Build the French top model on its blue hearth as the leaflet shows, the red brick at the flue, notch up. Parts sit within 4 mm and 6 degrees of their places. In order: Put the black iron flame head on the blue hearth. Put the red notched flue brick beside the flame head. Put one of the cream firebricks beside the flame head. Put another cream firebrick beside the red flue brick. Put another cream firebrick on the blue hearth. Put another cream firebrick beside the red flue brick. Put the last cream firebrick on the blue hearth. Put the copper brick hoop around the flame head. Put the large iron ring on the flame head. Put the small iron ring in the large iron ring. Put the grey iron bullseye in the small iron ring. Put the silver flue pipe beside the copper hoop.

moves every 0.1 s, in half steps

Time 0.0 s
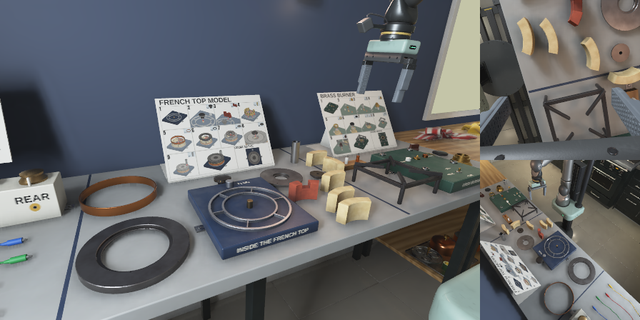C520 R587519417491600505471493595110e642458339

hold
R497500500
R485502503501498506500
R462504506500498513500
R440504509501496518500
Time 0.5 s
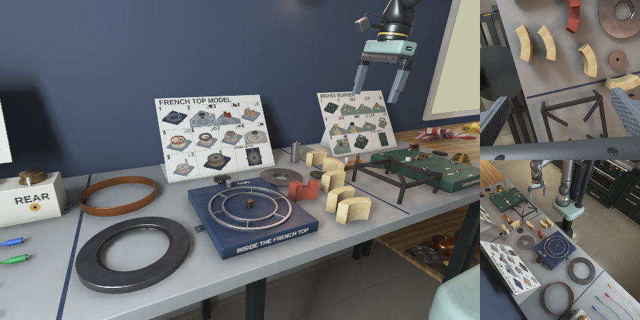C520 R585519418488599505471492595110e641458340

R416504511502496527500
R395502512503496535500
R375498514503498542500
R358492517502500547500
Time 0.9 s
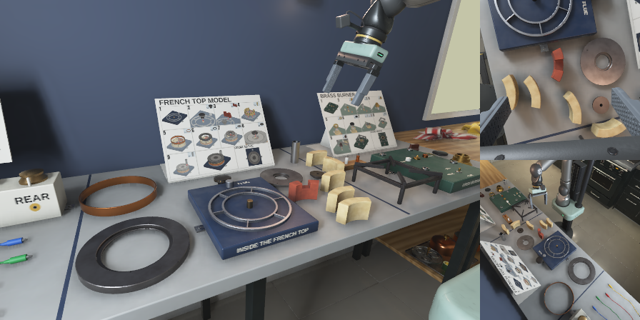C520 R560519421462593505471483594110e637459346

R347486518501504551500
R343480520501510554500
R343476523500518556500e456510534
R350474528497524553500e450514532
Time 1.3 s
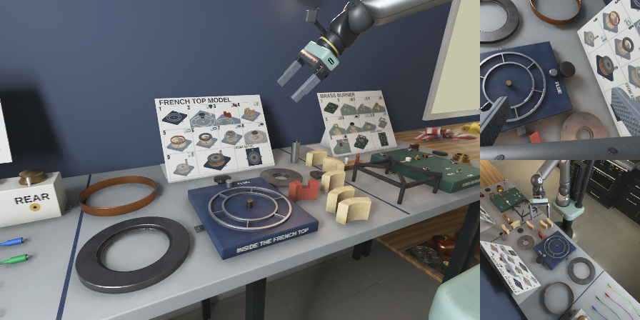C520 R526515425430571510487475596110e629461355

R360478533495530549500e447516532
R376488543492538547500e445520531
R392502545491544541500e441522527
R410522544488548531500e440524522
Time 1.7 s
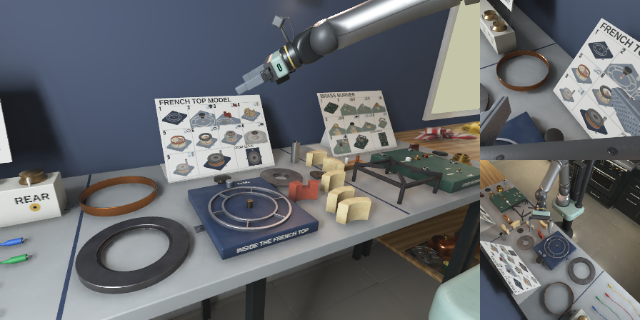C520 R498513434416546528521482596110e616465362

R431540540484552523500e438526518
R449560534481554515500e439530513
R466576524479552507500e439530511
R480588512478550498500e441532505
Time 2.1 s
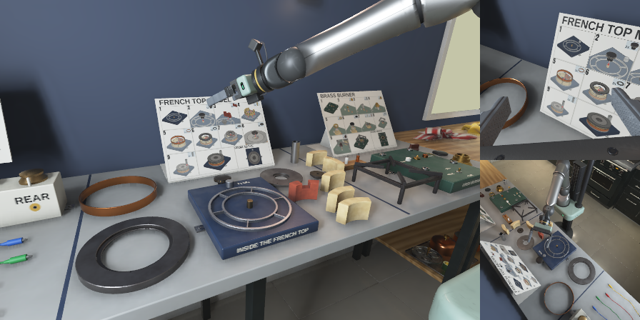C520 R486526441426542553558499581110e602472365

R493596499479546491500e444532500
R504600485480542487500e447530497
R513598477479538484500e452528493
R516590469479532484500e459526494
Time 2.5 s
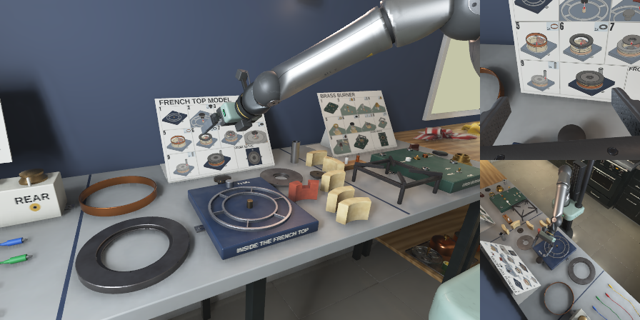C520 R486545439448555565579504561110e590478364

R516578467484526485500e466522494
R516562469485520486500e472518494
R514548473489516489500
R512530481493510492500
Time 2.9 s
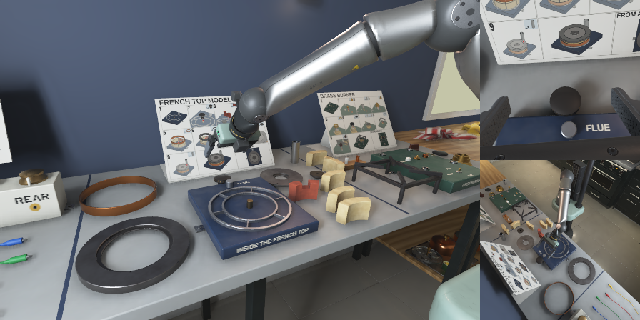C520 R490562432468569565590501543110e584482363

R506514489496504495500
hold
hold
R499500502
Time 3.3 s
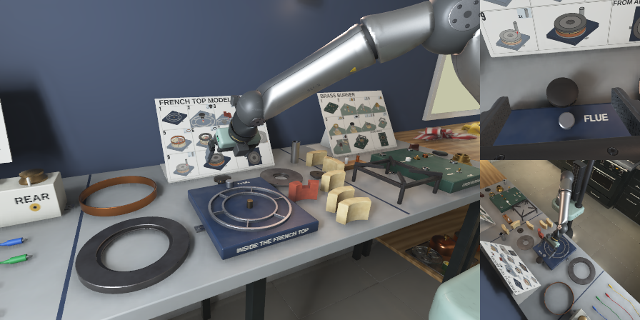C520 R491564431471571565591500541110e584483363

hold
R496508505500500500468
R493526515
R488546529
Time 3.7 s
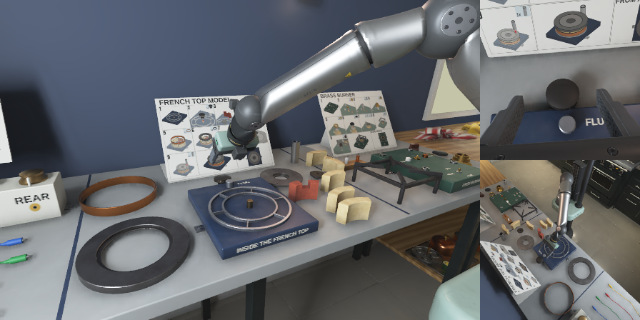C520 R490568433471571565591500541078e582485364

R483562542
R481570544499500502500
R485570536
R492558524
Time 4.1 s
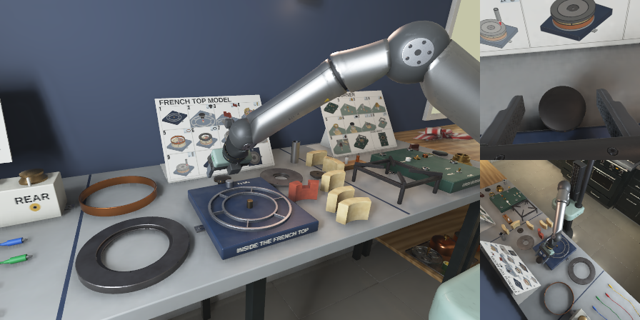C520 R486581441471571564591500541078e574495370

R496544512
R498528503
R498512499
R501502498
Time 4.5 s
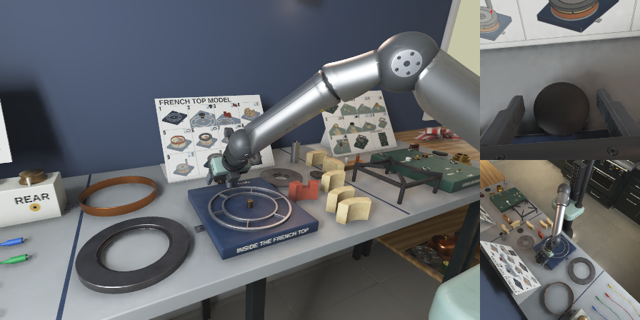C520 R485588443471571564591500541078e572499371

hold
R500500500500500500464
hold
hold
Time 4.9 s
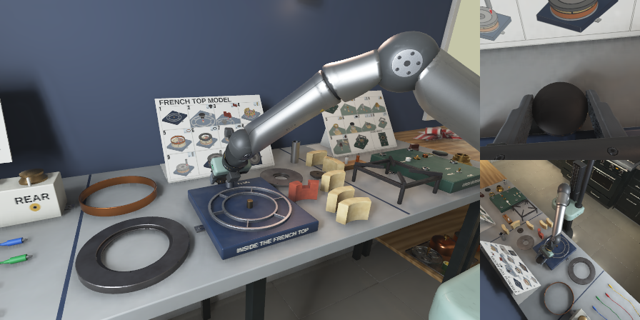C520 R486588443471571564591500541055e572499371

hold
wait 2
R500472500e508488493
R501444498
R507418485500498500500
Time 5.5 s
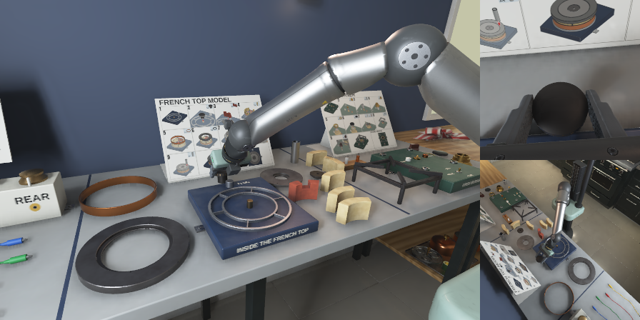C520 R486580442471571564591500542055e574496370

R516416469500494500500
R527436442500490500500
R536462421503486500500
R539484411501484498500
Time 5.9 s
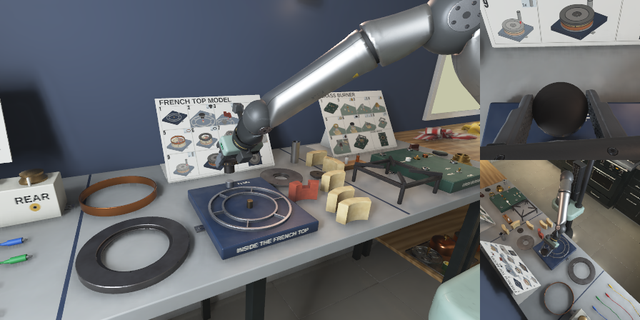C520 R491569431466570562588500548055e584483363

R543494409500484500500
R544500410500486500500
R543502409500486500500
R539506417498486499500
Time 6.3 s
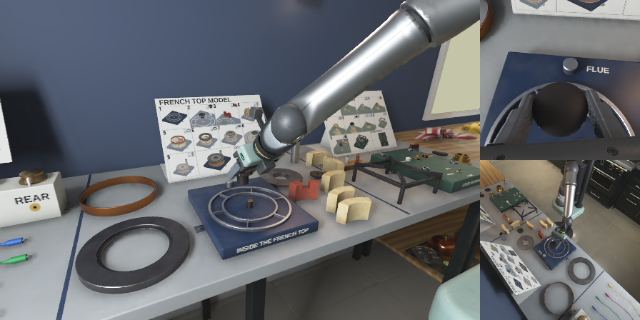C520 R502569408458570557580500560055e594473352

R534512430498488499500
R520522458501492498500
R508528483
R501518496
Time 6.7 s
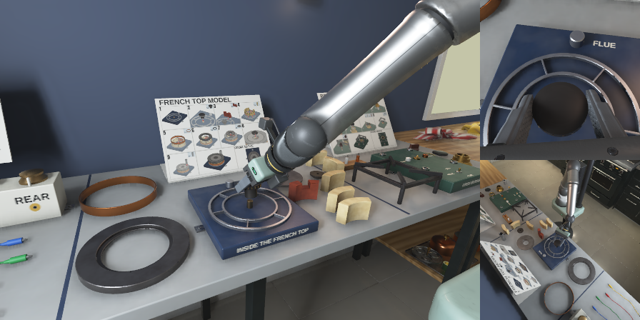C520 R506574400456571555577499563055e596471348

R501504498
hold
hold
R500502500
R498506499
